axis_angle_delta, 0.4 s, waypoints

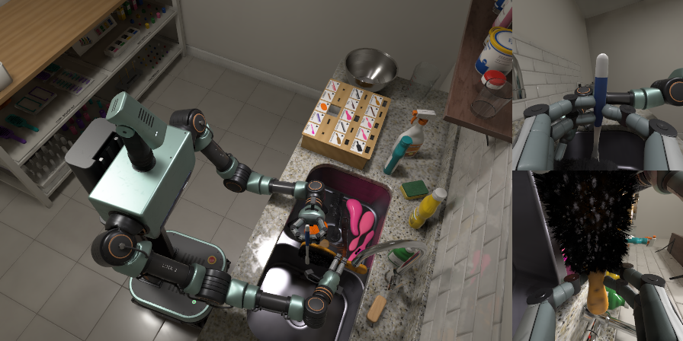R 708 37 988, 22 90 -37, 3 38 93, 21, tips 0 -21 145, 12 19 146, -12 14 146. L 579 29 1091, 7 -96 27, -97 -13 -19, 7, tips 0 14 129, 12 -10 131, -12 -9 131. Base. Camera 528 -468 2193, -15 53 -84, 94 33 4

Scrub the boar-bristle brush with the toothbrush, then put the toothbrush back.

right position: -0.1 0.0 0.1; rotation: -0.26 0.05 0.96 0.1; gripper: 0.6; thumb: 0.0 2.9 -1.4; index: 0.0 -2.2 -0.9; middle: 0.0 -2.6 -1.3
left position: -1.0 0.3 0.6; rotation: -0.10 -0.89 0.44 0.7; gripper: 0.0; thumb: 0.0 -1.5 -1.2; index: 0.0 1.1 -0.5; middle: 0.0 1.1 -0.7
base: 0.0 0.0 -0.1
